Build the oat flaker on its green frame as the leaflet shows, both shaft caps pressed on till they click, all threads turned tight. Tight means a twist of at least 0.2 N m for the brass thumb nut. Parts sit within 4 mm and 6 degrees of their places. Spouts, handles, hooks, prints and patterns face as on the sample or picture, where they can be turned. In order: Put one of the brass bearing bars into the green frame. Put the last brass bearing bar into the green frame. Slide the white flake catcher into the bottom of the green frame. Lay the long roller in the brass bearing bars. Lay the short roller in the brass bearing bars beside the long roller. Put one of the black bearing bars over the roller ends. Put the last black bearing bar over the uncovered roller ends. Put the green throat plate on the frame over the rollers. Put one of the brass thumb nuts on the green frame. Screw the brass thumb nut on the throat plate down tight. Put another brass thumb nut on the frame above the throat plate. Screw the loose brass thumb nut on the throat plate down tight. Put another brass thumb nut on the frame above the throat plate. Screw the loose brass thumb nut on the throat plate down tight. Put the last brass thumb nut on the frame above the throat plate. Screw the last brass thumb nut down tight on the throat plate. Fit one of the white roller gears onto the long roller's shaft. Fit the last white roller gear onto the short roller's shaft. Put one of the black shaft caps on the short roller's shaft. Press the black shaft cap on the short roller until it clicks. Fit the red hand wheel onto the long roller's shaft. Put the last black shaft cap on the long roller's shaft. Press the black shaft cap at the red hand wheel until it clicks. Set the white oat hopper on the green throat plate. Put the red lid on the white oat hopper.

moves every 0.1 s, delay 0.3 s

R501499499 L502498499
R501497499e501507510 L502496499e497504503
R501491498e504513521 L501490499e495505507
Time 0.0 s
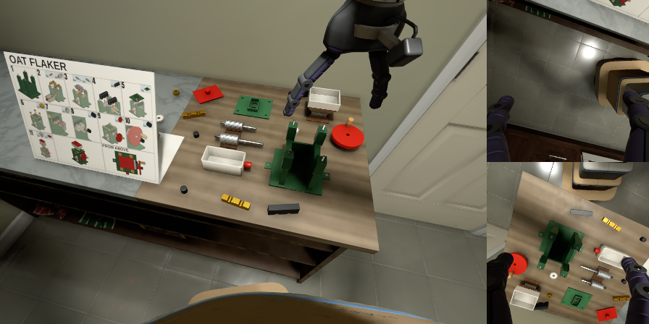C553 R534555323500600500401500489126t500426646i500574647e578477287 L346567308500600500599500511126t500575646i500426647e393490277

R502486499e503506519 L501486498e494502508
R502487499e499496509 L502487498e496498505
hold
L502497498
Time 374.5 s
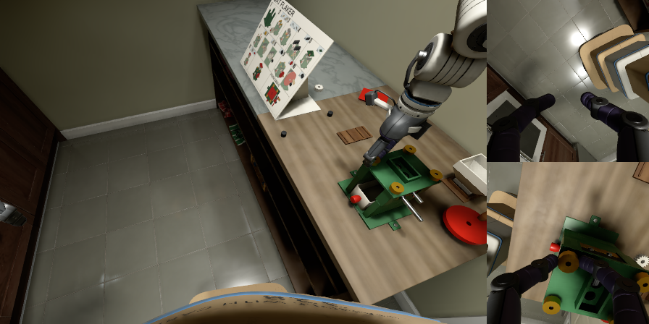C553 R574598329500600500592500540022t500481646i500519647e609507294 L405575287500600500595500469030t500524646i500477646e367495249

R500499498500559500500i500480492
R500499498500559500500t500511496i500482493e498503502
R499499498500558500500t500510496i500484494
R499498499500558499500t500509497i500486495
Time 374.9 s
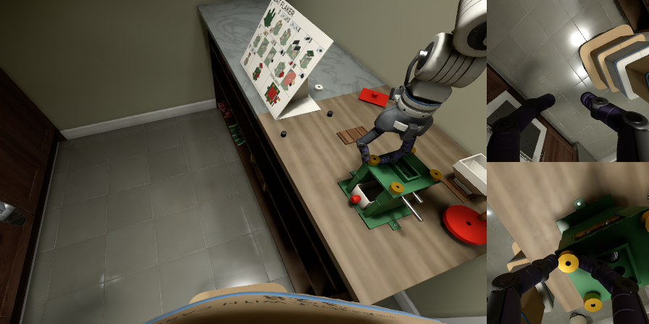C553 R574598329500600500595500469019t500482646i500518646e610510294 L405575287500600500595500469030t500524646i500477646e367495249

R499498499500558500500t500508497e498501502
R499498499500559500500i500487495e497496501
R499498499500559500500
R499499499500558500500t500507498
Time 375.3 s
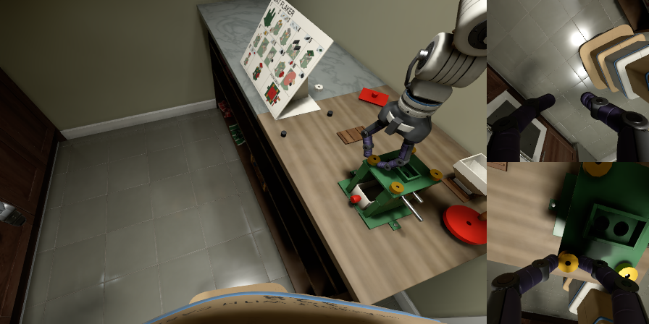C553 R574598329500600500540500408020t500482646i500518647e610511294 L405574287500600500595500469030t500524646i500477646e367494249

R499499499500558500500
R499498499500559500500t500508497e497496501
R499498499500558500500
R499498499500558500500e497497501
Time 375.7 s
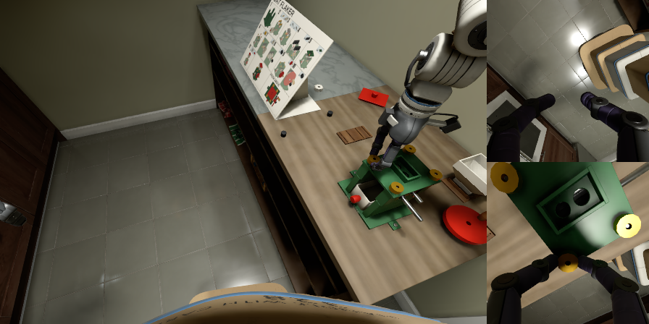C553 R574598329500600500458500409020t500481646i500518646e611511294 L405575287500600500595500469030t500524646i500477646e367494249

R500499499499559500500
R500499499500559500500t500510497i500487495e498499501
R500498499500558500500i500485495
R500498499500558500500t500511496e497500502
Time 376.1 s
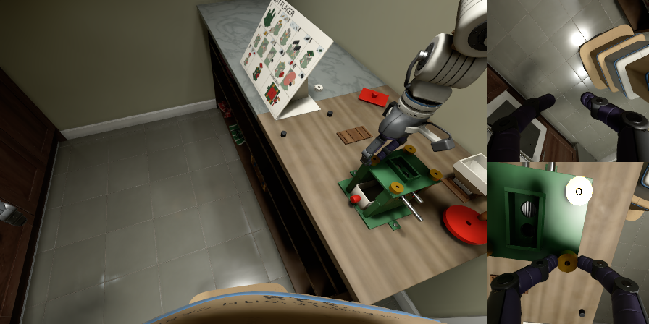C553 R574598329500600500402500481020t500481646i500517646e610511294 L405575287500600500595500469030t500524646i500477646e367494249

R500499499500559500500
R500499499500559500500t500509497i500487495e498501502
R500499499500559500500t500508497i500489496e497497501
R500498499500558500500t500507498i500491497
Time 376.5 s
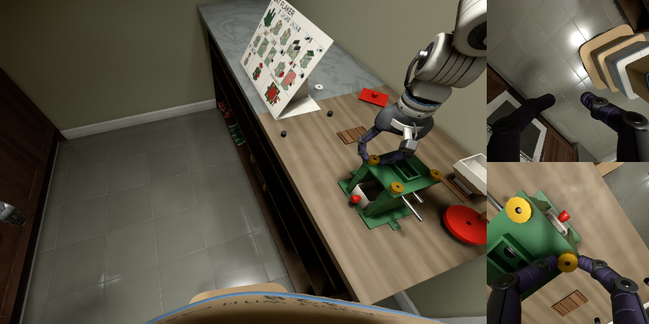C553 R574598329500600500414500551020t500481646i500517647e610511294 L405575287500600500595500469030t500524646i500477646e367494249

R500498499500557500500t500506498
R500499499500555500500i500492497e499503502
R500499499500535500500t500506498
R500499498500514500500i500493497
